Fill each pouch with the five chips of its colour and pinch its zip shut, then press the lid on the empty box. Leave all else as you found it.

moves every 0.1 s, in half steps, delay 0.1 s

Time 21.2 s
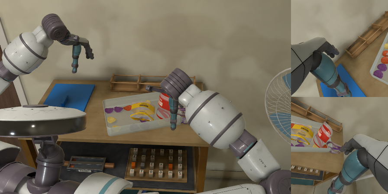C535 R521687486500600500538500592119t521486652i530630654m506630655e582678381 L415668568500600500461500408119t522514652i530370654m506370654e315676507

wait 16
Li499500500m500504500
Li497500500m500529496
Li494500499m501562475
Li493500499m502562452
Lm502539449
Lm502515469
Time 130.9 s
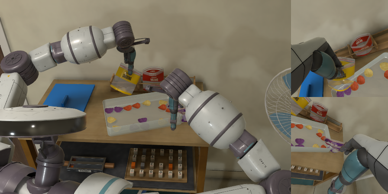C535 R521687485500600500538500592119t521486652i530630654m506630655e582678381 L471680569500600493509494401000t520456655i525437655m509445581e363646516

Re500500500 L468500605502486500500e518498500
L468498605504488499500e522502501
L469496604504488499500e527500498
L469504593502490500500e533508500
L477500579502494500500e533506500
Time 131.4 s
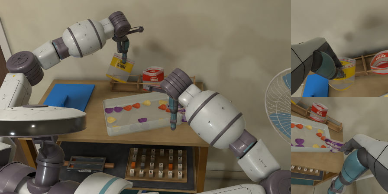C535 R521687485500600500538500592119t521486652i530630654m506630655e582679381 L462680598500600493521494402000t520456655i525437655m509445581e369646516

L489498547e519500498
Le504498499
L502498500
hold
L500502500502498500500
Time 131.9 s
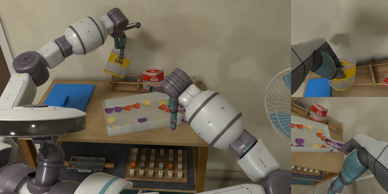C535 R521687486500600500538500592119t521486652i530630654m506630655e582678381 L458680609500600494524494403000t520456655i525437655m509445581e374646516

hold
hold
hold
hold
hold
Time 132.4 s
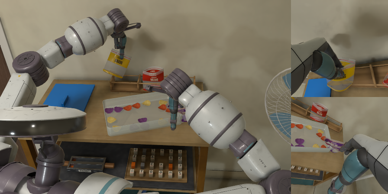C535 R521687486500600500538500592119t521486652i530630654m506630655e582678381 L458680609500600495524495403000t520456655i525437655m509445581e374647516

hold
hold
hold
hold
hold
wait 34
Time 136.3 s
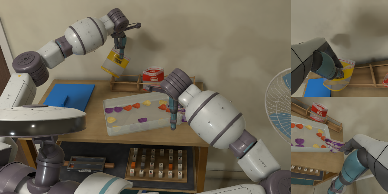C535 R521687486500600500538500592119t521486652i530630654m506630655e582678381 L458680609500600495524495403000t518456655i525437655m509445581e374647516

hold
hold
hold
hold
hold
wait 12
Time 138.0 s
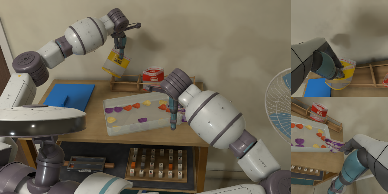C535 R521687486500600500538500592119t521486652i530630654m506630655e582678381 L458680609500600495524495403000t517456655i525437654m509445581e374647516

hold
hold
hold
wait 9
L501500502502502490500
L503500505505502481500
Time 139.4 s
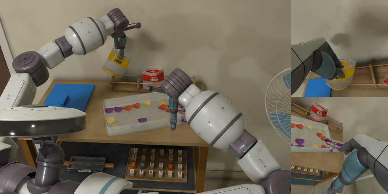C535 R521687486500600500538500592119t521486652i530630654m506630655e582678381 L459680609501600495524495403000t518456655i525437655m509445581e374647516

L499502506506502477500
L499502506506502477500
L502502507506502477500
L504502507505500479500
L502504507507500479500
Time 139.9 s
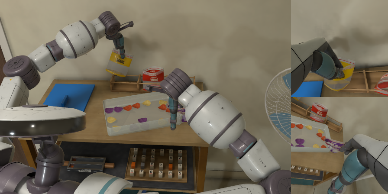C535 R521687486500600500538500592119t521486652i530630654m506630655e582678381 L460681611521598500521496402000t518456655i525437654m509445581e363651517

L503502505507502479500
L499502504503502486500
hold
L500500500500500498500
hold
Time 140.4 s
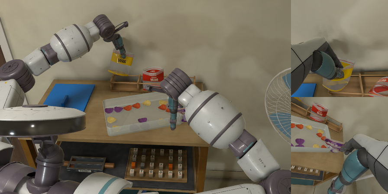C535 R521687486500600500538500592119t521486652i530630654m506630655e582678381 L461681612533594503520497402000t518456655i525437655m509445581e356656518

hold
hold
hold
hold
hold
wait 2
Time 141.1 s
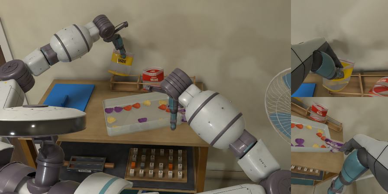C535 R521687486500600500538500592119t521486652i530630654m506630655e582678381 L461681612533594504520497402000t519456655i525437655m509445581e356656518

hold
hold
hold
hold
hold
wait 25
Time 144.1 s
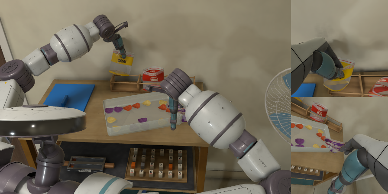C535 R521687486500600500538500592119t521486652i530630654m506630655e582678381 L461681612533594504520497402000t518456655i525437655m509445581e356656518

hold
hold
hold
hold
hold
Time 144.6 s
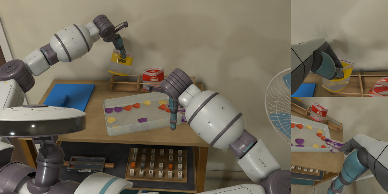C535 R521687486500600500538500592119t521486652i530630654m506630655e582678381 L461681612533594504520497402000t518456655i525437655m509445581e356656518

hold
hold
hold
hold
hold
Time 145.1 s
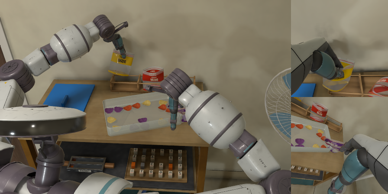C535 R521687486500600500538500592119t521486652i530630654m506630655e582678381 L461681612533594504520497402000t519456655i525437655m509445581e356656518

hold
hold
hold
hold
hold
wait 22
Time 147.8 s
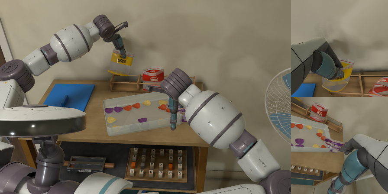C535 R521687486500600500538500592119t521486652i530630654m506630655e582678381 L461681612533594504520497402000t519456655i525437655m509445581e356656518

hold
hold
hold
hold
hold
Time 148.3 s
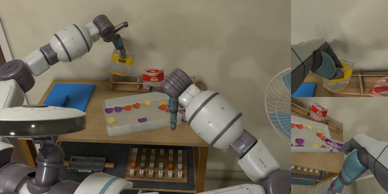C535 R521687486500600500538500592119t521486652i530630654m506630655e582678381 L461681612533594504520497402000t518456655i525437655m509445581e356656518

hold
hold
hold
hold
hold
hold
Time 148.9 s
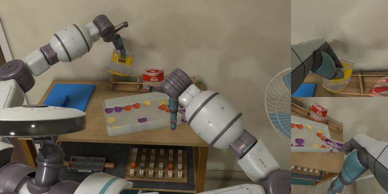C535 R521687486500600500538500592119t521486652i530630654m506630655e582678381 L461681612533594504520497402000t518456655i525437655m509445581e356656518

hold
hold
hold
hold
hold
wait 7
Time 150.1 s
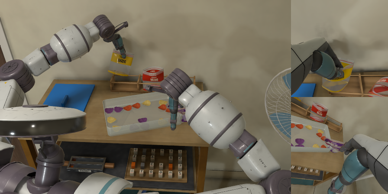C535 R521687486500600500538500592119t521486652i530630654m506630655e582678381 L461681612533594504520497402000t519456655i525437655m509445581e356656518

hold
hold
hold
hold
hold
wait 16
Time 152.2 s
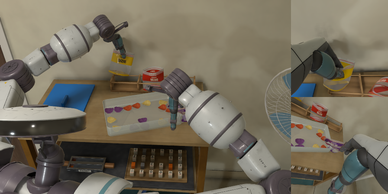C535 R521687486500600500538500592119t521486652i530630654m506630655e582678381 L461681612533594504520497402000t518456655i525437655m509445581e356656518

L511502505500504500500
L523504508500510500500
L527506509500512500500
L525506508500510500500
L521512507500510500500
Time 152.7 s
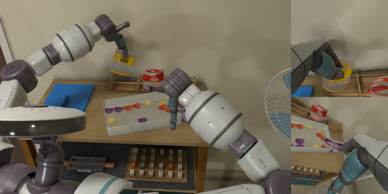C535 R521687486500600500538500592119t521486652i530630654m506630655e582678381 L464682613533594502515497401000t518456655i525437655m509445581e359657518

L514520503500508500500
L504530501e496508501
L499536498
L491538494
L488542489
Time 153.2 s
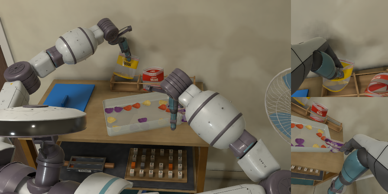C535 R521687486500600500538500592119t521486652i530630654m506630655e582679381 L467688614533594500509496401000t518456655i525437655m509445581e361659518

L486542488
L487540486500502498500
L483530486499500494500
L479522485498500491500
L477514484497500489500
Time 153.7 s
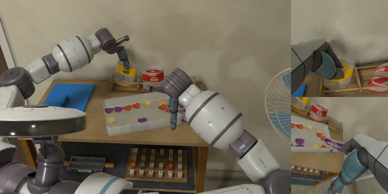C535 R521687486500600500538500592119t521486652i530630654m506630655e582679381 L464698611535594500509497400000t518456655i525437655m509445581e353666518

L479512485497500487500e454512493
L483514486498500489500
L486514488498500491500
L494510492
hold
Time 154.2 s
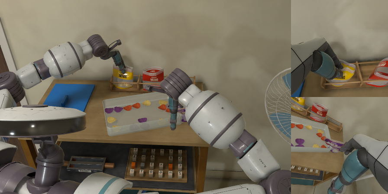C535 R521687486500600500538500592119t521486652i530630654m506630655e582678381 L459702607544590499509494401000t515455654i525437655m509445581e342669517

L500500500
hold
hold
L500500500
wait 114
Lt507490497i501506498m500500501
L500500498t507499498i500496500m500501505
Lt507508499i498485501m500500507
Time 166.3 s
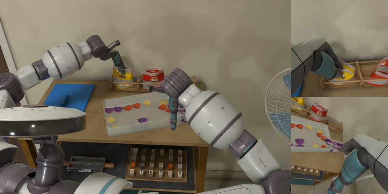C535 R521687486500600500538500592119t521486652i530630654m506630655e582678381 L459702606544590498509494401000t515454654i525437655m509445581e341670517

L499498498t506510500i497481501m500500508
L499498498t502510500i497483499m500500507
L499496498500502500500i499492499m500500503
L499484496503506505500t500502500m500500502
L498470493503508511500
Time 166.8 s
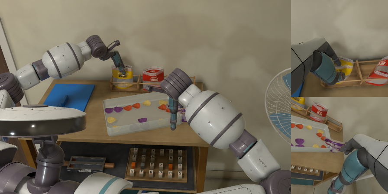C535 R521687486500600500538500592119t521486652i530630654m506630655e582678381 L459702606544590498508494401013t521465653i523419655m509446592e341670516

L498462491504510517500
L498462489505512520500
L498466489507516522500
L501470488508516525500e516464500
L503472486508516525500e520464501
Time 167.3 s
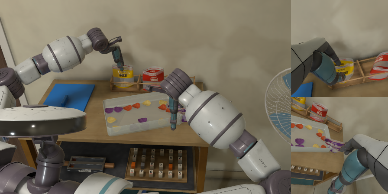C535 R521687486500600500538500592119t521486652i530630654m506630655e582678381 L457693603530596499498499400013t521466653i523418655m509446592e343663517

L503474486507516522500e516472500
L502484492504510515500e509482498
hold
hold
hold
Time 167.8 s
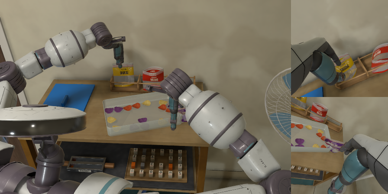C535 R521687485500600500538500592119t521486652i530630654m506630655e582678381 L457688601514599502488504401013t521466653i523418655m509446592e347657517

hold
hold
L500500500
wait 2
R531490493500496500500 L514508468500512502500
R562480484500494500500 L528518437499526504500
R582472477500492500500 L534522418501532506500
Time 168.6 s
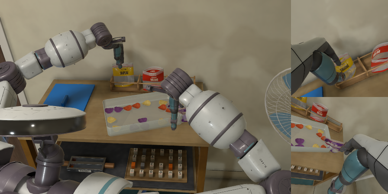C535 R523687485501600500537500593119t521486652i530630654m506630655e582678379 L458689599514599501485503401013t521466653i523418655m509446592e346657517

R588472478500490500500 L536520412501534506500e484508498
R591474489500488500500 L536522410499536506500e488506499
R590478503500488500500e502494457 L536524412497536505500e490504500
R589482524500488500500 L537526414497536505500
R584486537502488500500 L538522412499536506500
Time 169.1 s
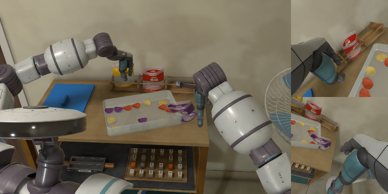C535 R546680482500600500528500596119t521486652i530630654m506630655e584677364 L467695575508600498454502411013t521466653i523418655m509446592e342660516

R570496542500488500500 L536528410498536508500
R555496538500490498500 L538526411498538508500
R531498524 L537524414499538506500e514506503
L534520418499536506500e514504503
L523514438499536506500e514506503
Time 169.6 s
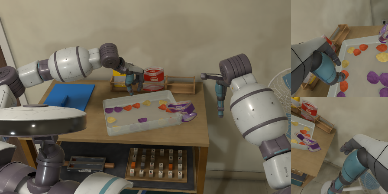C535 R563678491500600500518500598119t521486652i530630654m506630655e584677367 L477702552500600497427498432013t521466653i523418655m509446592e344663517

L516514459497536505500e512510503
L518534459497524503500e512518503
L522560450499514504500e516524504
L516574459500508502500e512528503
L509568480498506500500
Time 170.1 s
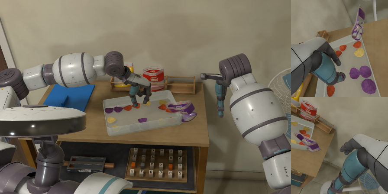C535 R563677491500600500519500598119t521486652i530630654m506630655e584677367 L483711537494600497412494452013t521466653i523418655m509446592e348666518

L501542494498502500500
hold
hold
hold
L506518499
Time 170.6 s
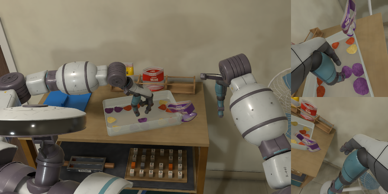C535 R563677491500600500519500598119t521486652i530630654m506630655e584677367 L484720534494600497411493455013t521466653i523418655m509446592e349671518

L510534500
L510540500
L506530501
L502524499
L500518500
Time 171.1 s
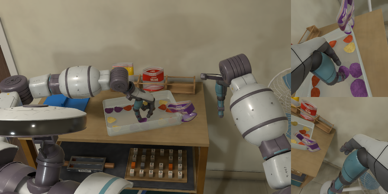C535 R563678491500600500519500598119t521486652i530630654m506630655e584677367 L486727534494600496411493455013t521466653i523418655m509446592e351675518

L500512500
hold
Li500499501
hold
hold
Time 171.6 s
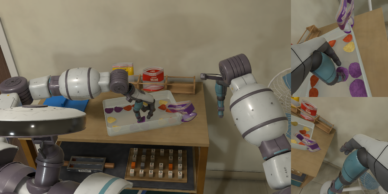C535 R563677491500600500519500598119t521486652i530630654m506630655e584677367 L486728534495600497411495454013t521466653i523420654m509446592e350676518

hold
L497506497502500499500t500497500i500500501
L493502496503502495500t500494500i500504501
L493500496t500494500i501505500
L495502497500500500500t500495500i501508500e490494500
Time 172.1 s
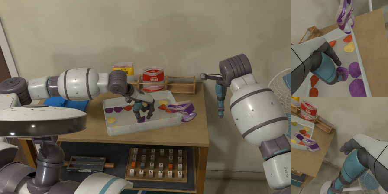C535 R563677491500600500519500598119t521486652i530630654m506630655e584677367 L486728534498600499411497455010t521463653i523420656m509446592e348676518

L497500497t500495500i501508500
L495500497t500495500i501507500
Lt500495500i501508499
L494500499t500495500
L494500499t500499499i500502499
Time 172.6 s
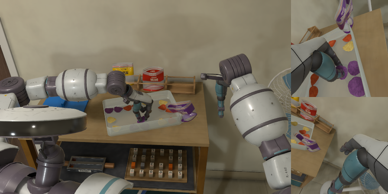C535 R563677491500600500519500598119t521486652i530630654m506630655e584677367 L485728533498600499411498455000t521455654i524431656m509446592e347676518

L497500497t501496498i501505498m500500499
L499500498t501495498i501506498m500501496
L498498500
L500496502m500500496
L500496500m500500496
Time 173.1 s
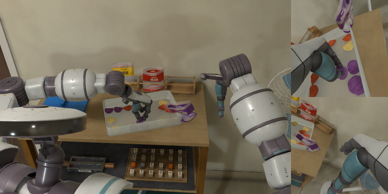C535 R563677491500600500519500598119t521486652i530630654m506630655e584677367 L484728533498600499411497455000t521454653i525433655m509446589e346675518

L500496500m500500496
L500492500
L500484500m500499497
L500474500
L500454500
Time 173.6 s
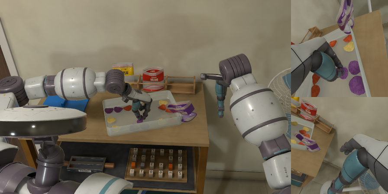C535 R563677491500600500519500598119t521486652i530630654m506630655e584677367 L484725533498600499411497455000t522453653i525435655m509446584e346675518

L500436500e500466500
R500500500 L502418500e504452499
L500416500
L500446500
L500484500
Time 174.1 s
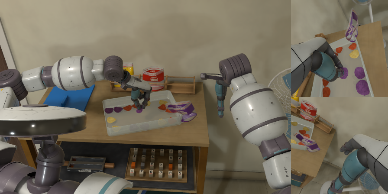C535 R563677491500600500519500598119t521486652i530630654m506630655e584677367 L484708533498600499411498455000t522453653i525435655m509445583e347665517

hold
hold
L505490495502492490500
L511480490507484479500
L513474489511478474500
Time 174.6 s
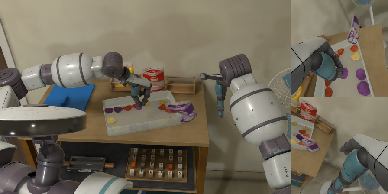C535 R563678491500600500519500598119t521486652i530630654m506630655e584677367 L484705532500600499412500453000t522453653i525435655m509445583e346665517

L513472489509476473500
L515472487509476471500
L517474488511476472500
L517474488511476472500
L515474487511478472500e502518500
